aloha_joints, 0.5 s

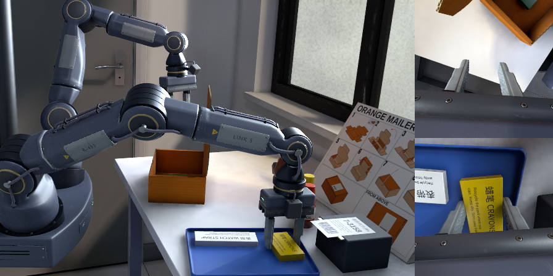R joints 8 58 5 43 -25 79 -99, 651 -300 820, 0 0 -100, 99 16 0, 54. L joints 12 8 18 98 -19 73 -48, 424 251 973, 8 -7 -99, -84 -54 -3, 44. Torso joints 399. Base. Camera 389 -1244 1328, 8 96 -28, 100 -7 5
[0.209, 0.135, 0.307, 1.705, -0.337, 1.266, -0.830, 0.40, 0.134, 1.009, 0.090, 0.749, -0.434, 1.371, -1.732, 0.50, 0.399, 0.000, 0.000, 0.000]

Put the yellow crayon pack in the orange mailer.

[0.209, 0.135, 0.307, 1.705, -0.337, 1.267, -0.830, 0.40, 0.108, 0.978, 0.093, 0.679, -0.429, 1.472, -1.747, 0.47, 0.399, 0.000, 0.000, 0.000]
